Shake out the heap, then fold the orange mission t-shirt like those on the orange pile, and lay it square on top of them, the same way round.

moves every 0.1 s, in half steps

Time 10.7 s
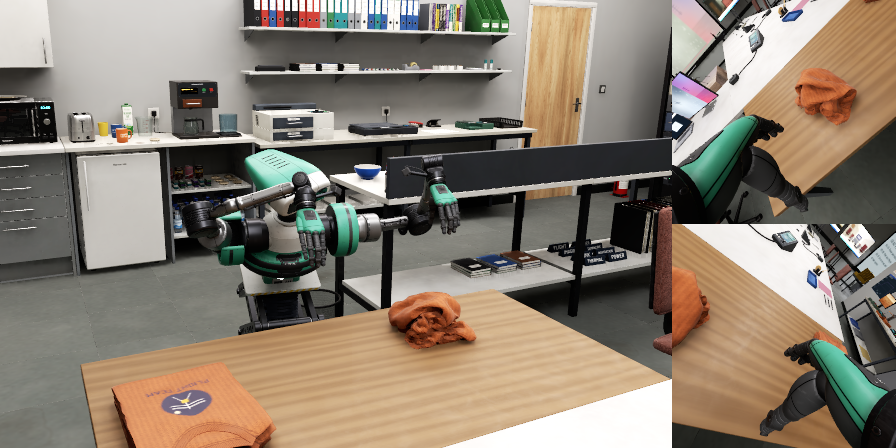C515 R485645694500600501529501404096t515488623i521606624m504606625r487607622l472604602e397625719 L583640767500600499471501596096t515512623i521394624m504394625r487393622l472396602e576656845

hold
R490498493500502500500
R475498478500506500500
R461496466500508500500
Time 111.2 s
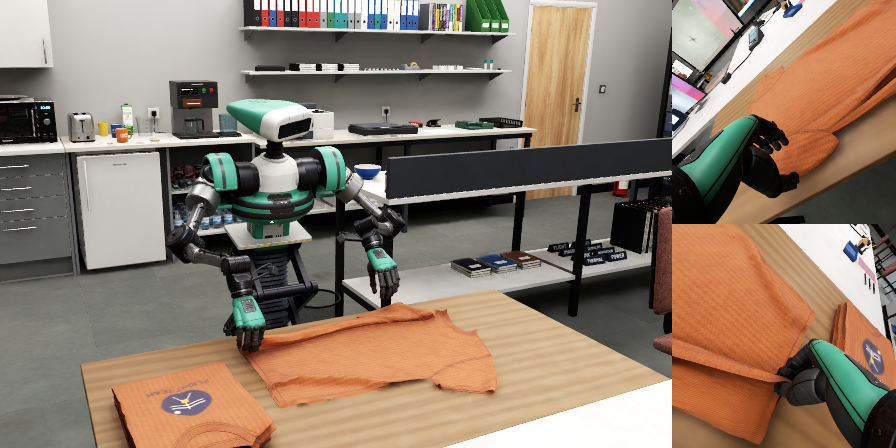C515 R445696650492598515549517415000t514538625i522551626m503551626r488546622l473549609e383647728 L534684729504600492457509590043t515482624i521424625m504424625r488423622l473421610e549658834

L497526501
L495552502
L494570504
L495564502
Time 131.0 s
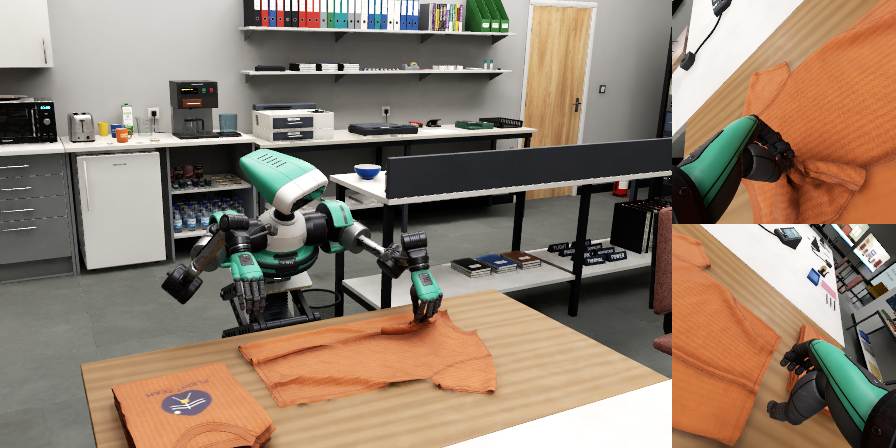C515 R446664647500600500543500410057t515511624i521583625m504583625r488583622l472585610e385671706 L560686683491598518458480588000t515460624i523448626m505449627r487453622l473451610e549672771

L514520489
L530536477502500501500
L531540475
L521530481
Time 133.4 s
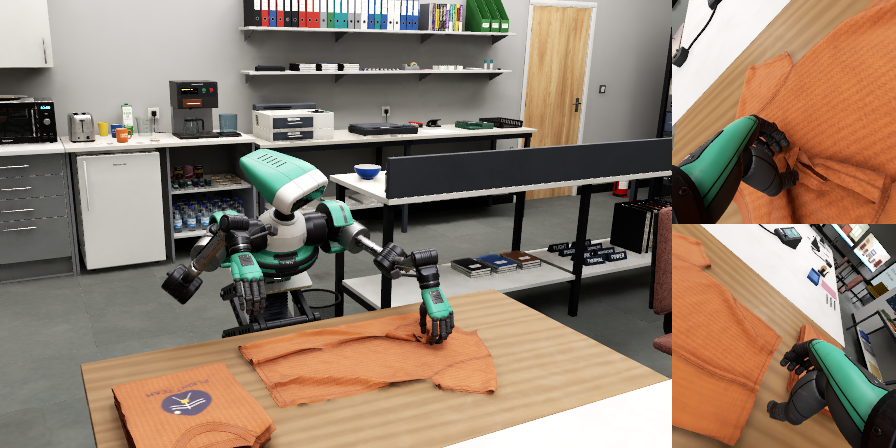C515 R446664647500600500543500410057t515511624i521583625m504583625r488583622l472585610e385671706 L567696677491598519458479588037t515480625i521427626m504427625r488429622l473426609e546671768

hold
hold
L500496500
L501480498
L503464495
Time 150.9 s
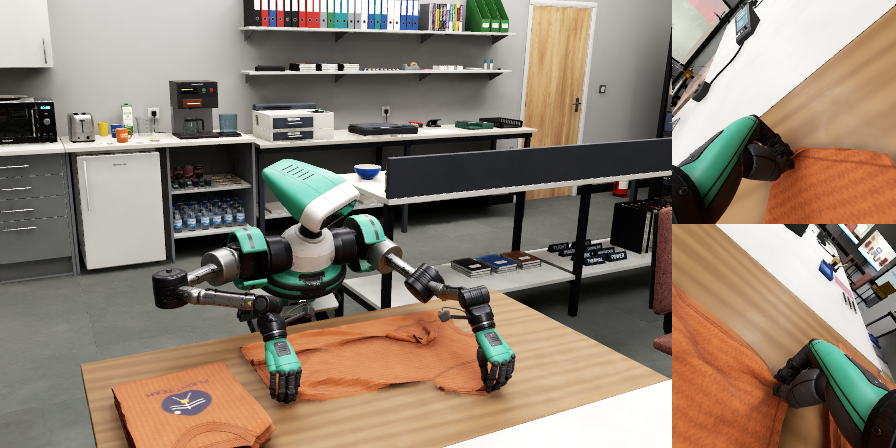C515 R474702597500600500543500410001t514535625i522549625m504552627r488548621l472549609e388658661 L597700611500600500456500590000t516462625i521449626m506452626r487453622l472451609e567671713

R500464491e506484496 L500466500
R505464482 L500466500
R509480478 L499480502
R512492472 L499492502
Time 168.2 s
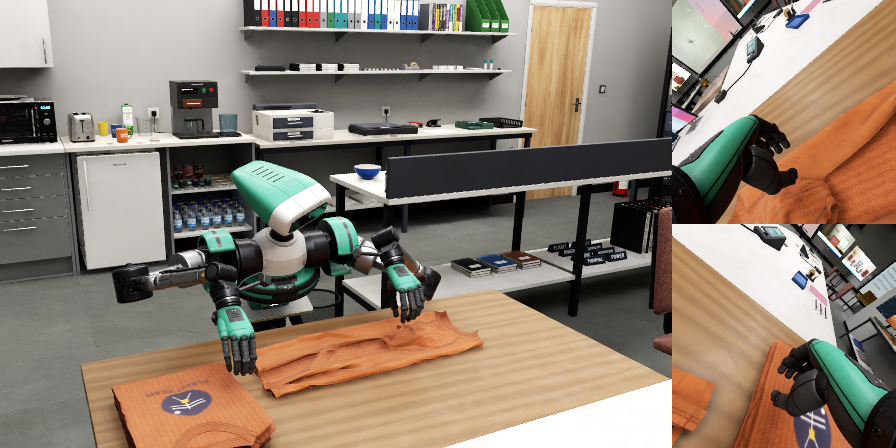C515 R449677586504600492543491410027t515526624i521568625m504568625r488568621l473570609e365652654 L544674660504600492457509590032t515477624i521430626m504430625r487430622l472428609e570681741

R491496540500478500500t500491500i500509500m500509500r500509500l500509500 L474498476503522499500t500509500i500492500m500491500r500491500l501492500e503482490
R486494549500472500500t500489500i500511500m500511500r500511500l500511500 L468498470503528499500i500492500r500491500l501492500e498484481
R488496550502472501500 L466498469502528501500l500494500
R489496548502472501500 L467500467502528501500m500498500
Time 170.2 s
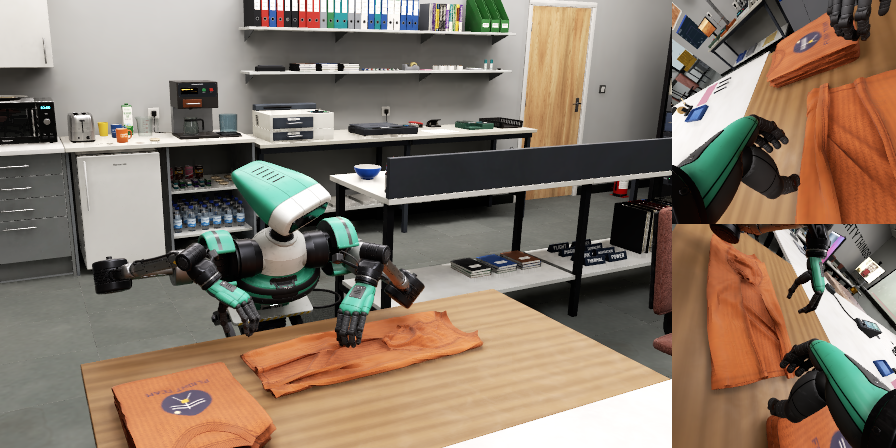C515 R439675633505600499599494485050t515515624i521579625m504579625r488580621l473581609e344654675 L508676627500600501551499586049t515485624i521421626m504421625r487420622l473418609e552674710

R507518526501472498500 L431514464501528498500
R508518529501472498500 L430514466501528498500
R507520530501472498500 L430514466500528500500
R506520528501472498500 L430514466500528500500
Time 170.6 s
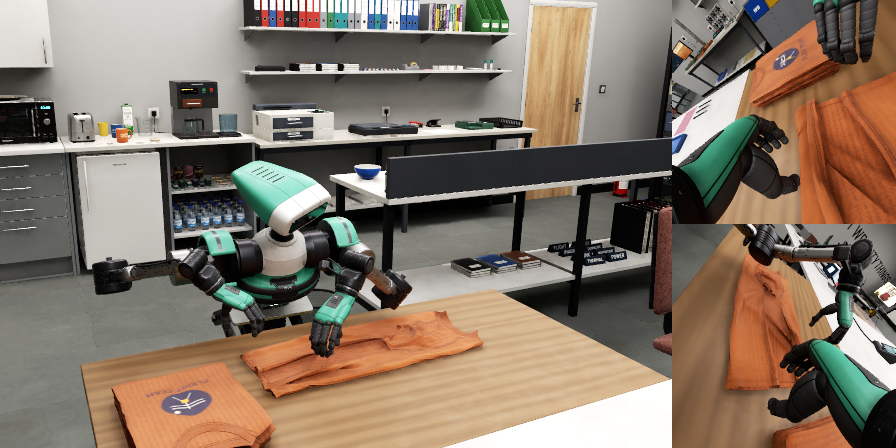C515 R440679639507600500600493505050t515515624i521579625m504579625r488580621l473581609e343655675 L494679620502600502567498575049t515485624i521421626m504421625r487420622l473418609e542672702

R506520528501472498500 L431516467501528498500
R506518528501472498500 L431516467501528498500
R508518529501472498500 L430516466501528498500e443464471
R506518528500472500500 L430514466500528500500e444450473
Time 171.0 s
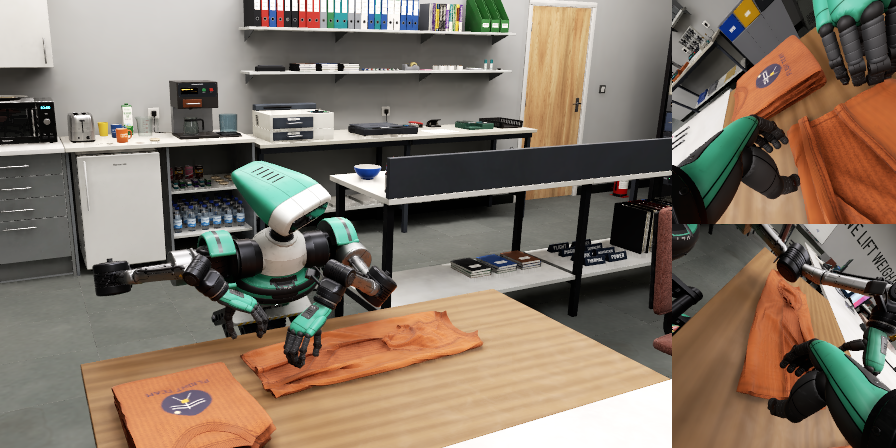C515 R441683644508600502597492524050t515515624i521579625m504579625r488580621l473581609e344655674 L480682613503600503580496560049t515485624i521421626m504421625r487420622l473418609e529667695

R506518528500472500500 L432512465500526500500e436444476
R506518528501472498500 L434512466500526500500e419442479
R507518526501474498500 L438514468499526497500e401442483
R504512518501482498500 L459508479498516499500e425460488
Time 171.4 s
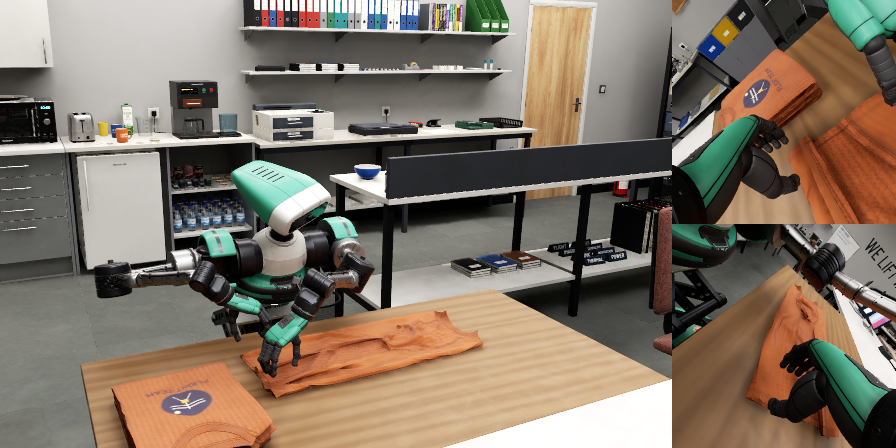C515 R443686650508600504590491542050t515515624i521579625m504579625r488580621l473581609e345656672 L467685606505600503590495544049t515485624i521421626m504421625r487420622l473418609e513655691

Le468482497
L501498498500500500500
L502500501500500500500
L500500500
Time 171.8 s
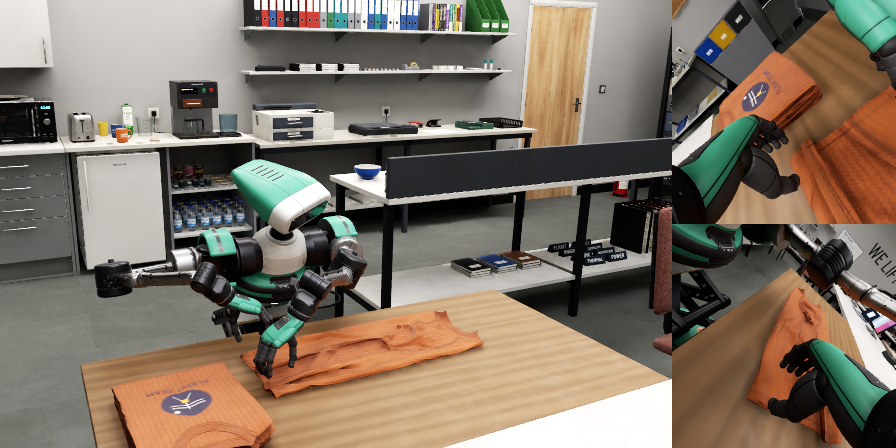C515 R443687650508600504590491543050t515515624i521579625m504579625r488580621l473581609e346655672 L466685606505600502590495543049t515485624i521421626m504421625r487420622l473418609e508652691

hold
R498508499 L498508499
R496526500 L494526499
R494544499 L489542495e499516497
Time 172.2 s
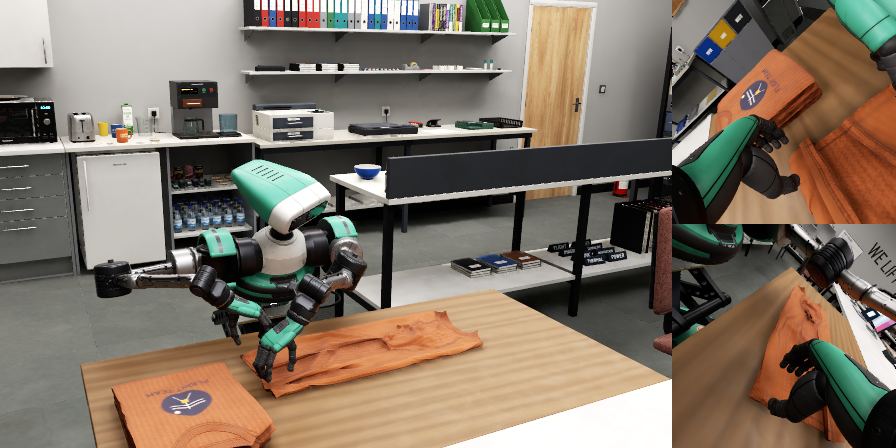C515 R442690650508600504590491543050t515515624i521579625m504579625r488580621l473581609e345656672 L465689605505600502590495543049t515485624i521421626m504421625r487420622l473418609e508654690

R492550498 L488548492e496512498
R493546496 L492544494e496510498
R496532498 L495530497e499508502
R499526502 L499524502e504510502
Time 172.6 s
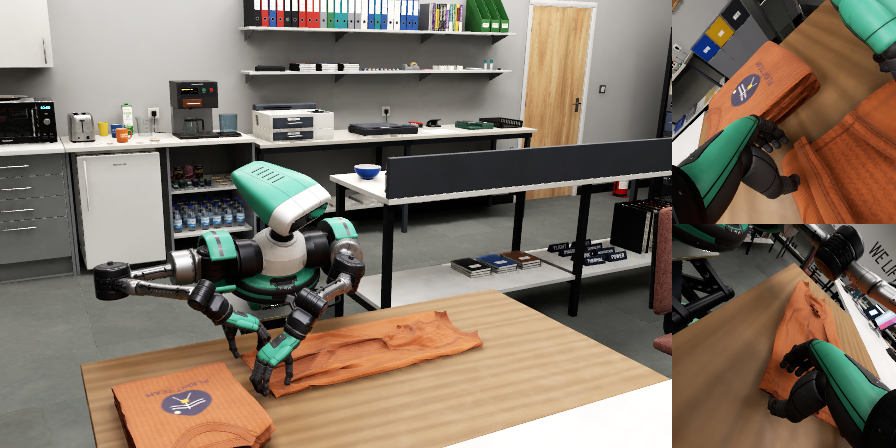C515 R441699650508600504590491543050t515515624i521579625m504579625r488580621l473581609e344657674 L463697604505600503590495543049t515485624i521421626m504421625r487420622l473418609e507656690

R499524502 L502524501e506510501
R500518500 L501518498
R500510500 L500512500
hold
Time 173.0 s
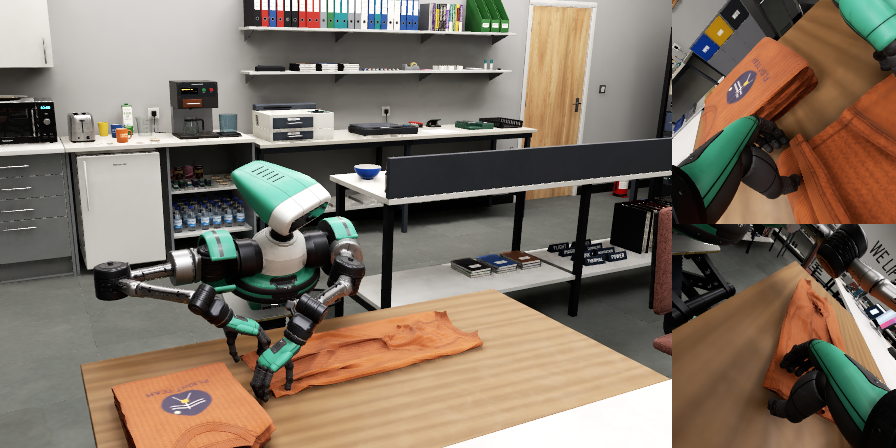C515 R441701650508600504590491543050t515515624i521579625m504579625r488580621l473581609e344657674 L464700604505600502590495543050t515485624i521421626m504421625r487420622l473418609e507657690

L500500500
R500504500500500500500t500499500
hold
L500502500i500500499
Rt500502500i500498500m500498500r500498500l500497500 L500504500t500497500i500502499m500502500r500502500l500502500
Rt500505500i500495500m500495500r500495500l500494500 L500504500t500494500i500505500m500505500r500505500l500505500
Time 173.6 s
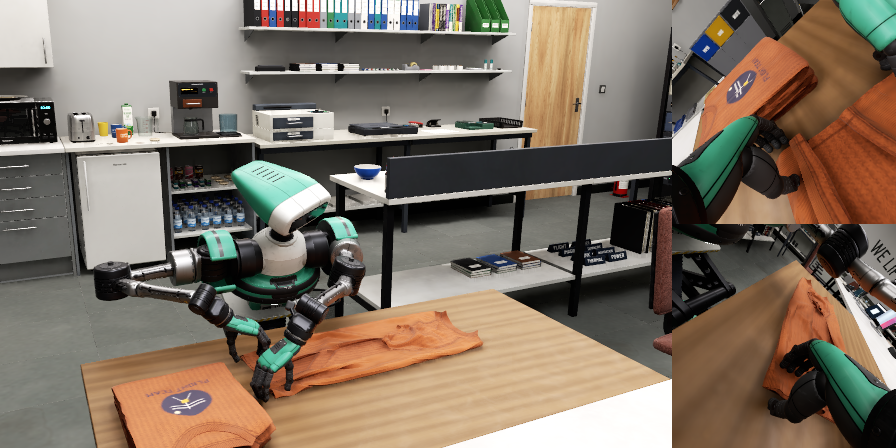C515 R441701650507600504590492543048t515515624i521578625m504579625r488579621l473579609e344657674 L464700604504600502590495543048t515485624i521422625m504421625r487421622l473419609e508657690

Rm500495500l500494500 Lr500505500l500505500
Ri500495500m500495500r500496500l500494500 Lt500495500i500504500m500505500r500505500l500505500
Rt500504500i500495500m500495500r500496500l500494500 Lt500496500i500505500m500505500r500505500l500505500
Rt500504500i500495500m500495500r500496500l500494500 Lt500496500i500505500m500505500r500505500l500505500
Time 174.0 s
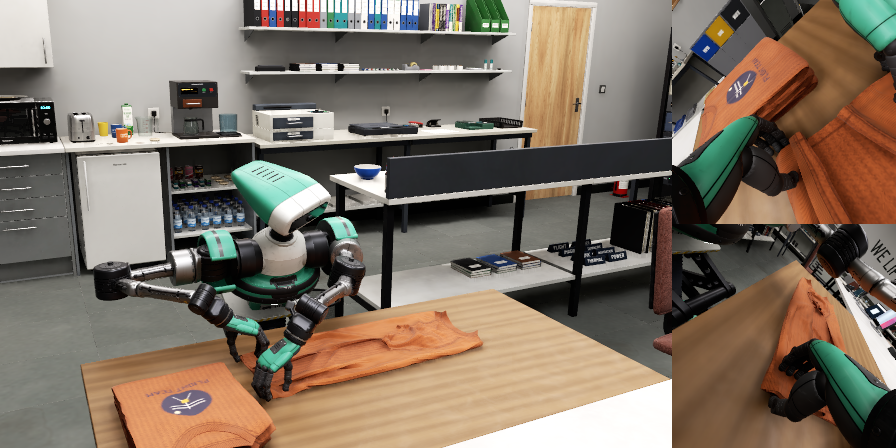C515 R441701650507600504590492543040t515517624i521572625m504572625r488573621l472571609e344657674 L464700604504600502590495543038t515480625i521426625m504429625r487428622l473426609e508657690

Rt500505500i500495500m500495500r500496500l500495500 Lt500495500i500505500m500505500r500505500l500505500
Ri500495500m500495500r500496500l500495500 Lt500495500i500505500m500505500r500505500l500505500
Rt500505500i500495500m500495500r500496500l500495500 Lt500494500i500505500m500505500r500505500l500505500
Rt500506500i500494500m500494500r500496500l500495500 Lt500494500i500505500m500505500r500505500l500505500
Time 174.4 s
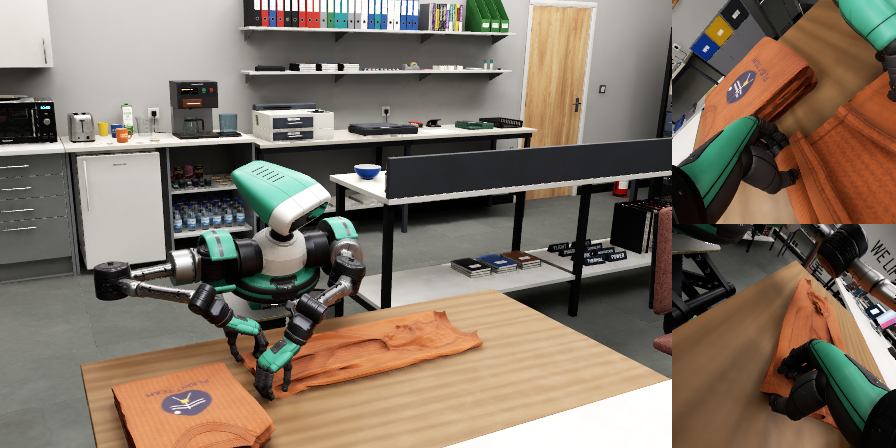C515 R441701650507600504590492543032t515520625i521567626m504566626r488568621l472565609e344657674 L464700604505600502590495543028t515477625i521432625m504435625r487435622l472433609e508657690

Rt500506500i500494500m500494500r500496500l500495500 Lt500493499i500505500m500505500r500505500l500505500
Rt500506500i500494500m500494500r500496500l500496500 Lt500492499i500505500m500505500r500505500l500505500
Rt500506500i500493500m500494500r500496500l500495500 Li500505500m500505500r500505500l500505500
Rt500507499i500493499m500494499r500496500l500495500 Lt501494500i500506500m500505500r500505500l500505500
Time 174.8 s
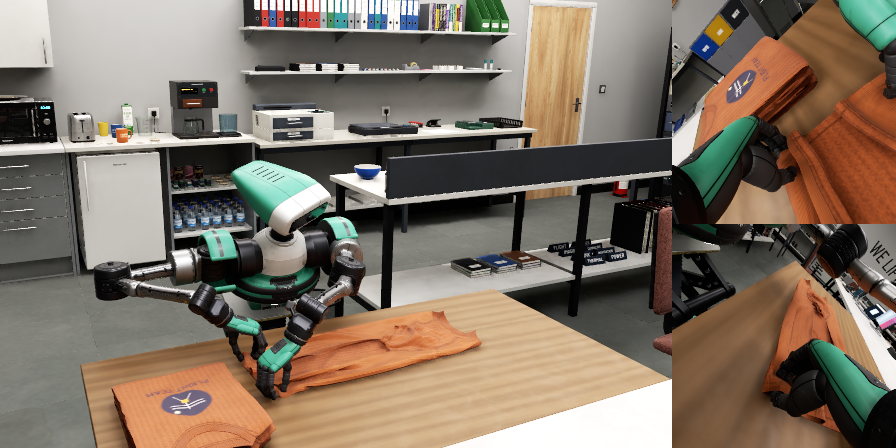C515 R441701650508600504590491543019t515526625i521560626m504560626r488562621l472558609e344658674 L464700604505600502590495543019t514473625i521438626m504440626r487441622l472439609e508657690

Rt500507499i500492499m500493499r500496500l500495500 Lt501498500i500506500m500506500r500505500l500505500
Rt500506500i500492500m500494500r500496500l500495500 Li500506500m500506500r500505500l500505500
Rm500495500r500496500l501495500 Li500507499m500507499r500505500l500505500
Rt500505500i500491498m500494499r500496500l501495500 Li500507499m500507499r500505500l501505500
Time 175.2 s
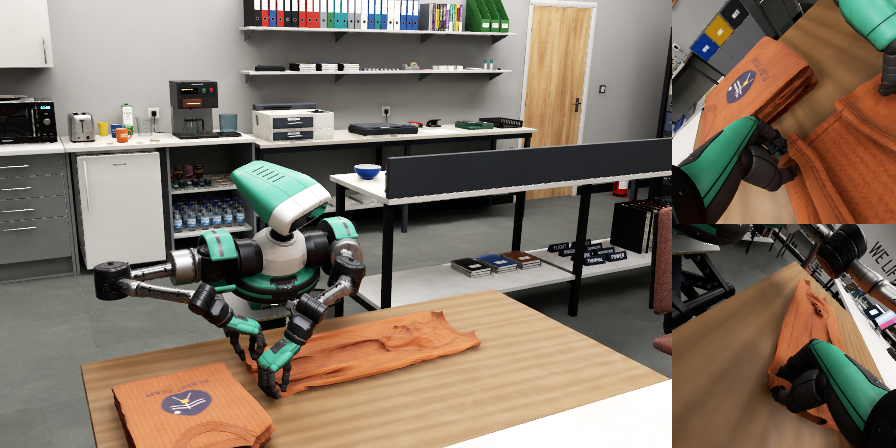C515 R441701650508600504590491543008t515532625i521553627m504555626r488557621l472552609e344657674 L464700604505600502590495543012t514473625i521445626m504447626r487447622l472446609e507657690

Rt500506500m500493499r500496500 Li500506499m500506499r500506500l501506500
Rt500507499r500496500l500498500 Li500505500m500505500r500505500
Rt500504499i500497499m500499499r500495500 Li500505499
Rt502516495i499490496m501495497r500493500 Lt500495499m500501499
